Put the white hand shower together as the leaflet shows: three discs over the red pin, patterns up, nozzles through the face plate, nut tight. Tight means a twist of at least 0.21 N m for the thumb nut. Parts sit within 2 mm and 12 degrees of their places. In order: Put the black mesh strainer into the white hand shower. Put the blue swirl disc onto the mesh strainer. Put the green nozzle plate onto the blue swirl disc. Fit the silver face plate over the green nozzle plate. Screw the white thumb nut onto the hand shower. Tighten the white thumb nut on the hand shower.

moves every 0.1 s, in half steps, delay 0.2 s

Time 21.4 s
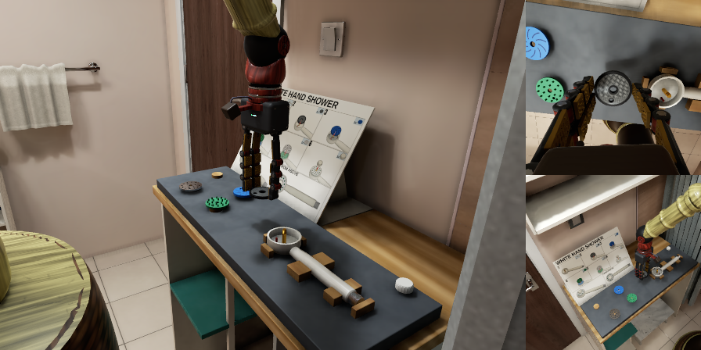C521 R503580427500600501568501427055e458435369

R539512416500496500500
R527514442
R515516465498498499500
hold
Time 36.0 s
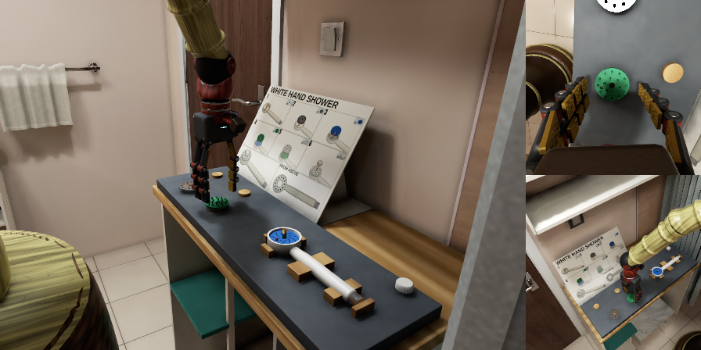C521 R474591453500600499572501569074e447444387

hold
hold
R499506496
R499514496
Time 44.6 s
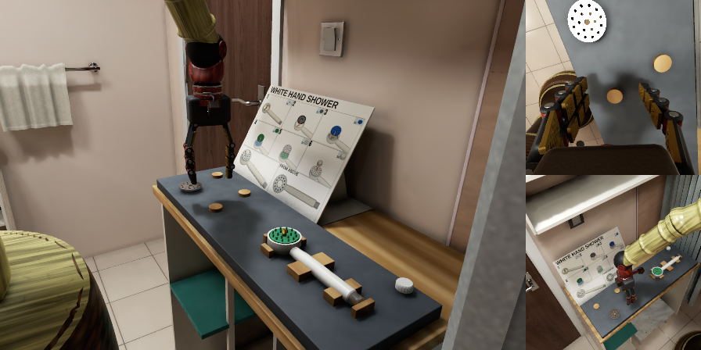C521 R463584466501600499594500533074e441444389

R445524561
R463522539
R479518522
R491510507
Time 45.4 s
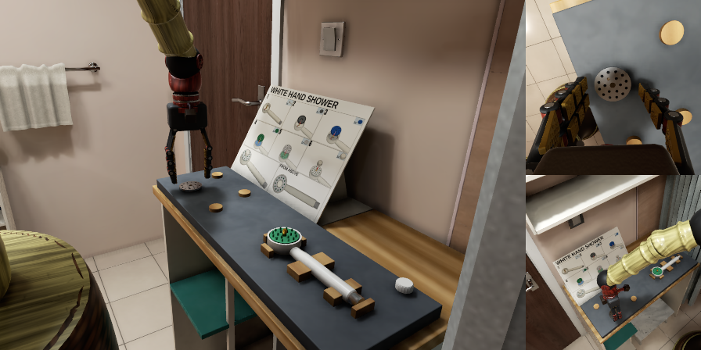C521 R453591478500600500594500533074e436452400

R498514499
R498520499
R499516498
R501512498
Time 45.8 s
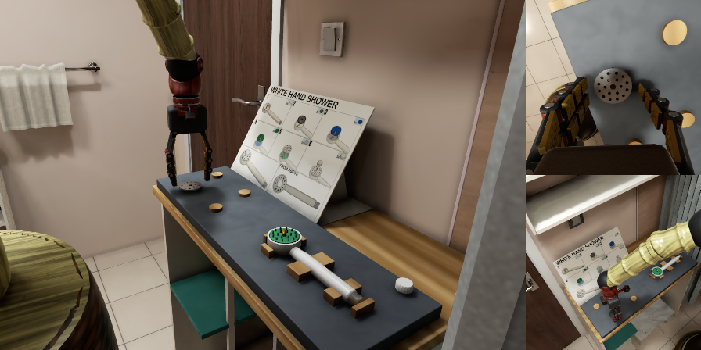C521 R453594479500600500594500533074e436454401

R501506496
R499502496
hold
hold
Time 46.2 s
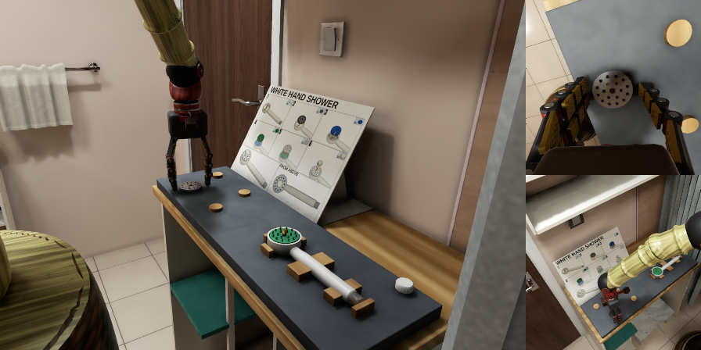C521 R453596478500600500594500533074e437456402

hold
R499496498500500500480
hold
hold
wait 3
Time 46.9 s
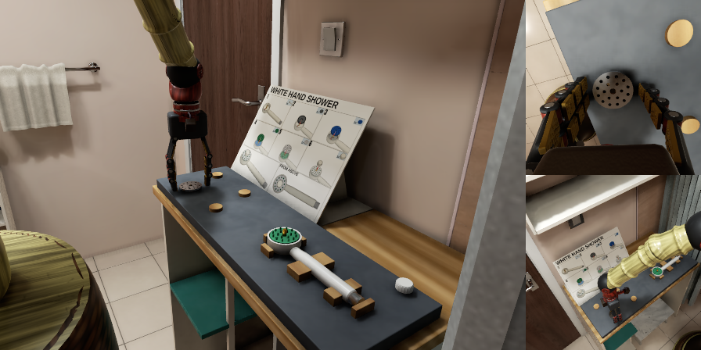C521 R453596479500600500594500533066e437456402

hold
hold
hold
R499496496500500500494
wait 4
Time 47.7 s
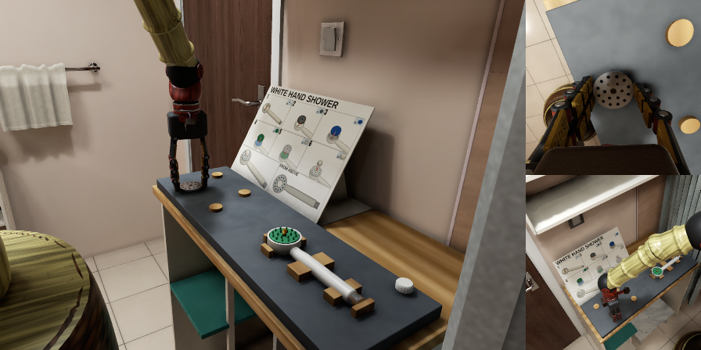C521 R453596478500600500594500533058e437456402

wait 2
R505484495500502500500
R511470487
R524456468502506501500
R539452447501508502500
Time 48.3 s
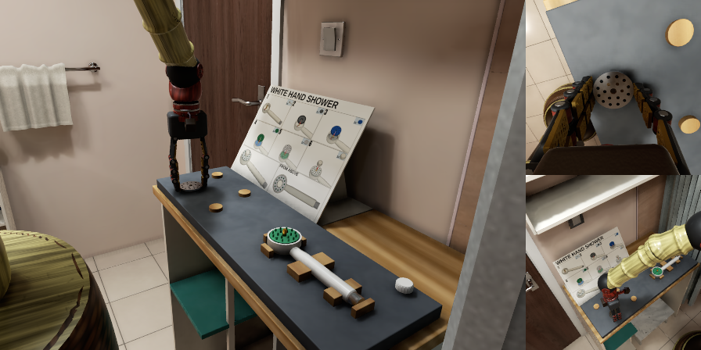C521 R454594478500600500595500532057e437454401

R556454428500510500500
R568460416498510499500
R572470411498510499500
R574474410498510501500
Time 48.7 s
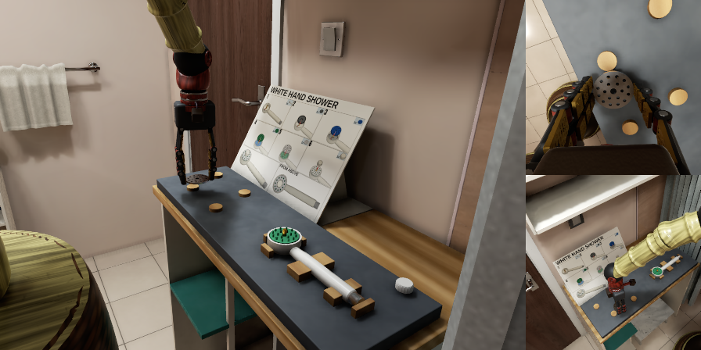C521 R462586467499600501596500527057e441445390

R576480408498512501500
R575484406499512498500
R575486406499512498500
R575488406498510499500
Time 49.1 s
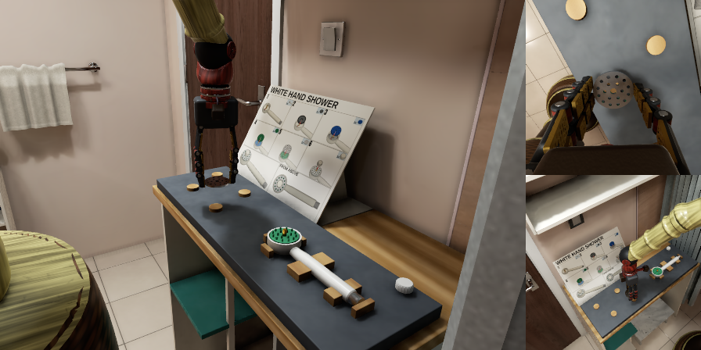C521 R477582449499600501598501520057e448438379

R577492405498510499500
R577498405498510499500
R576500408498512499500
R574504408498512499500
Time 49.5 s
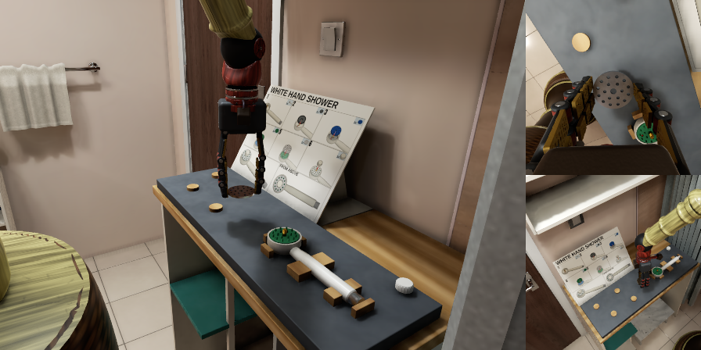C521 R493581431499600501599501513057e454435369

R566508419499510498500
R555512430499508498500
R538516452499506498500
R523518471
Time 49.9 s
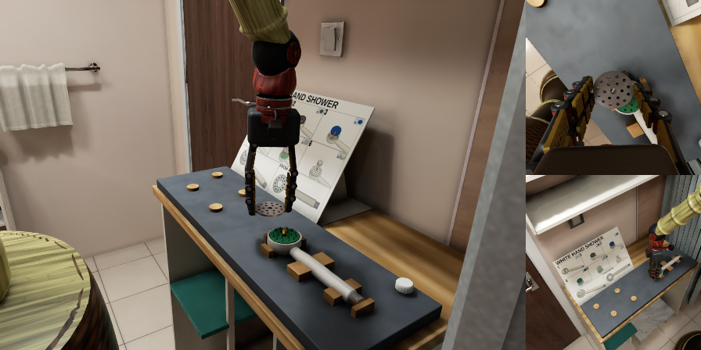C521 R507582414499600501600501505057e461434362

hold
R503502495
R501496498500502500500
hold
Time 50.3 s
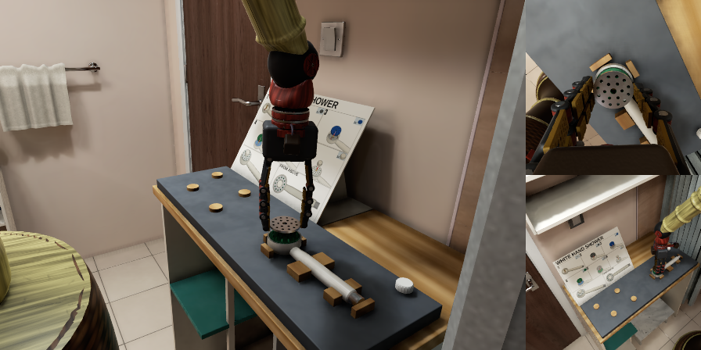C521 R511586409500600500600500503057e463436362

hold
R499500496
R499504496
R497508497
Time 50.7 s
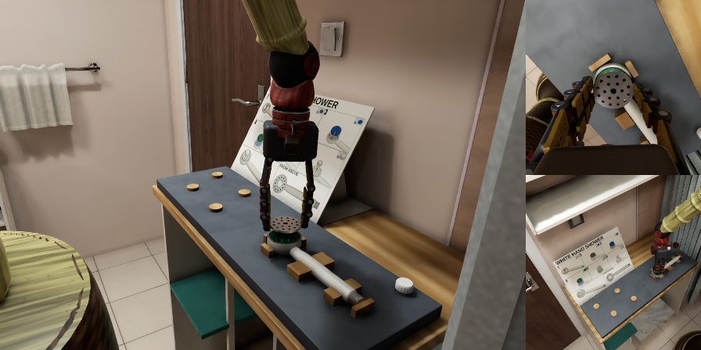C521 R512586409500600500600500502057e464436362

R499508498
R499508498
R499508498
R499508496
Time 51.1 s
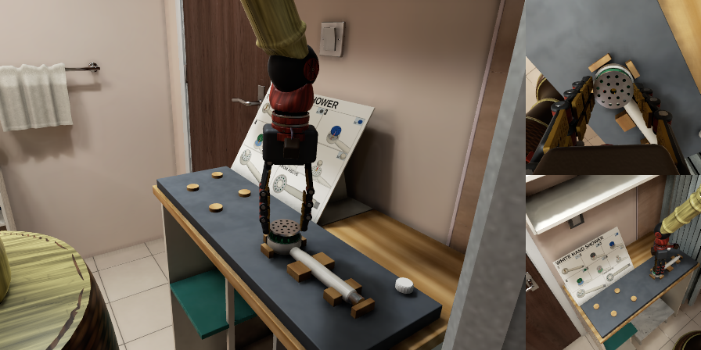C521 R512588409500600500600500502057e464437363

R499506496
R499504496
hold
R499498498
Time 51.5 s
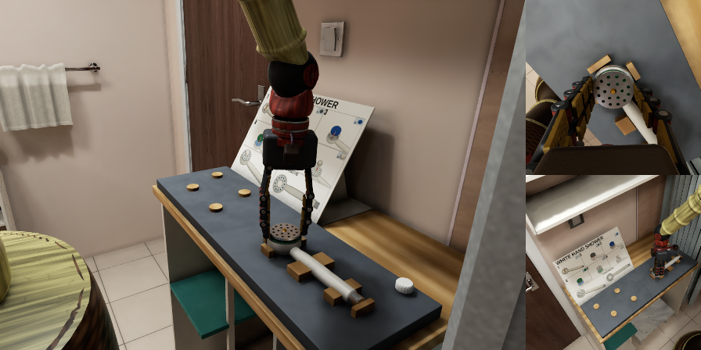C521 R512590409500600500600500502057e465438363

hold
hold
R499496496500498500516
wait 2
R499498498
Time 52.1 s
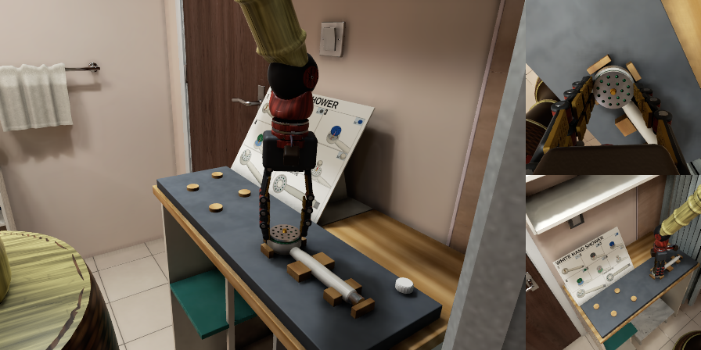C521 R511590409500600500600500503057e465438363

hold
hold
hold
hold
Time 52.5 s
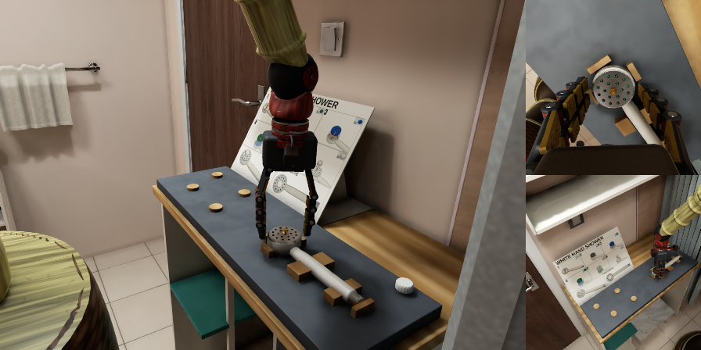C521 R511590409500600500600500503074e465438364

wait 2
R503482495500500500474
R510466491
R529452479
R552450464
R579460448
